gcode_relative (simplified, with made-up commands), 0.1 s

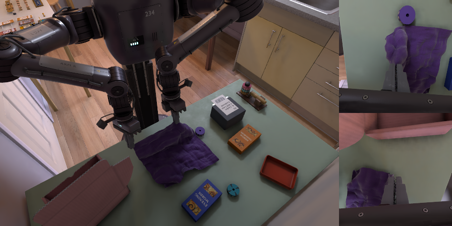R 410 -183 122, 33 -8 -94, -85 -45 -26, 2. L 374 30 125, 22 4 -98, 96 17 22, 2. Base. Camera 847 -184 805, -59 23 -77, 40 92 -3

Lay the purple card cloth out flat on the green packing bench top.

T1 G91 G1 X-5.8 Y-1.3 Z-6.3 A0.0 B-0.3 C0.8 S5.8
T2 G91 G1 X-5.3 Y-1.5 Z-6.0 A0.1 B-0.2 C0.0 S0.0
